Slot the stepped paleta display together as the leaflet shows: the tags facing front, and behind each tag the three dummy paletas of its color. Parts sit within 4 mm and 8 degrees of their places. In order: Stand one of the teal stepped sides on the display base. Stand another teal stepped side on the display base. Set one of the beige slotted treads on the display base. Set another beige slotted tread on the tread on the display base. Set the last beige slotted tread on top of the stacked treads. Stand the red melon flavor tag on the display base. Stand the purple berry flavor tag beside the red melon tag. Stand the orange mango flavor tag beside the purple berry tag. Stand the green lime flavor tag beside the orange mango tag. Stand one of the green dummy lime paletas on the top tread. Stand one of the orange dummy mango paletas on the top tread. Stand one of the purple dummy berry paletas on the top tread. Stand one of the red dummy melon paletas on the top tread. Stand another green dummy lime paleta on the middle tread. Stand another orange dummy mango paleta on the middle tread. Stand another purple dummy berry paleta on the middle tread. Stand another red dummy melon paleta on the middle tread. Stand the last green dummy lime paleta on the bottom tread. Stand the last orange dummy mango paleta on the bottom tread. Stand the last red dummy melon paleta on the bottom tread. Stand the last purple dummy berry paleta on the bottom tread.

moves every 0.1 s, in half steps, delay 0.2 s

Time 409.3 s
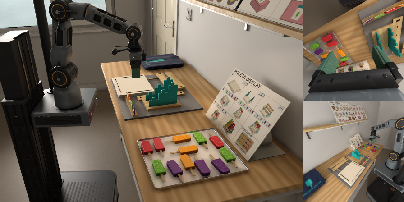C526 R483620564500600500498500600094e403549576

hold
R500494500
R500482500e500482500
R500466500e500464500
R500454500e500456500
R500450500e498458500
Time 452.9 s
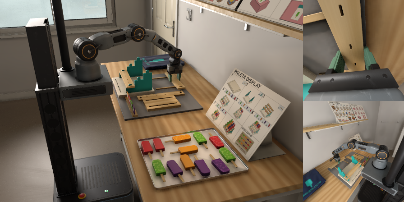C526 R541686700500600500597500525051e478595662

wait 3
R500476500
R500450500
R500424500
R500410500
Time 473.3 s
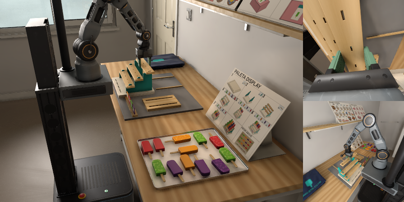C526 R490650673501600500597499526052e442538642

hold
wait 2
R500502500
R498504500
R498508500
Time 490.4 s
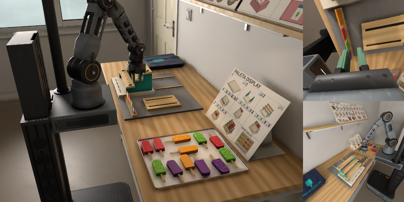C526 R479653613498600506597501525022e448537570

R470568506496500499500
R483552503498500500500
R494536501
R498518502
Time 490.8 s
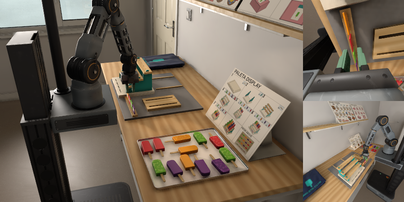C526 R470670616500600501597500525022e451545583

R500506500500500500500
hold
hold
R500504502
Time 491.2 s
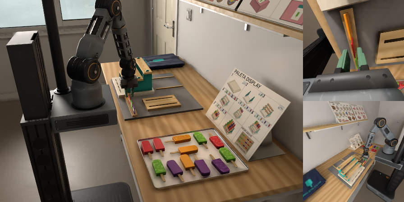C526 R469675616500600500597500525022e452548587

R500510502
R500518500
R500524498
R500524500
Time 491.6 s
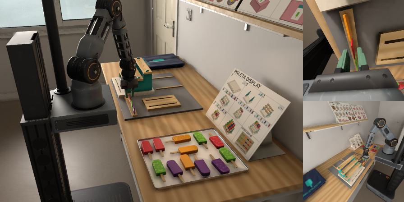C526 R469677617500600500597500525022e453549588

R500520500
R500512500
hold
hold
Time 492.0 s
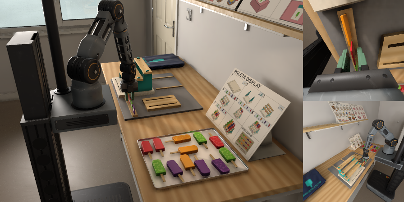C526 R469681616500600500597500525022e454552591

R500498500500500500478
hold
hold
hold
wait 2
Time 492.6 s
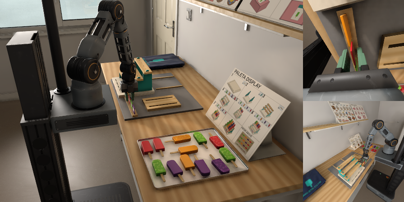C526 R469681616500600500597500525019e455552591

hold
hold
hold
hold
R500480500
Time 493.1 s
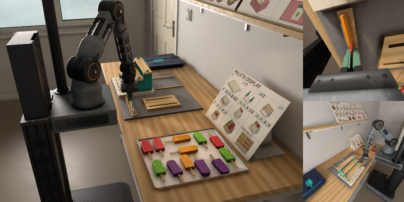C526 R469681616500600500597500525003e455552591

R500456500
R498438502
R497434505
R492444517
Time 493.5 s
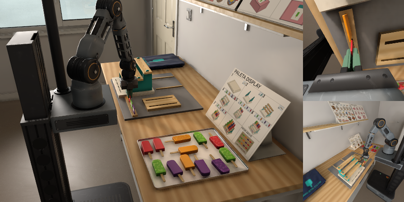C526 R469675616500600500597500525003e453549588

R486460528498500500500
R478480545496500499500
R472496557494500499500
R465508570494500499500
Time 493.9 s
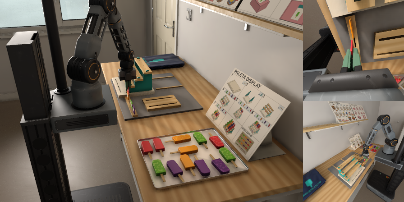C526 R466664621500600500597500525003e447542582

R459516581494500499500
R455520587494500499500
R458520583496500499500
R465520570496500499500
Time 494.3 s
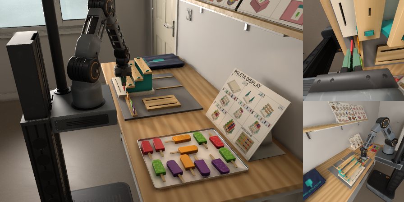C526 R458666637502600494597500525003e443548591

R474524556496500499500
R488528536
R498526520
R503514507
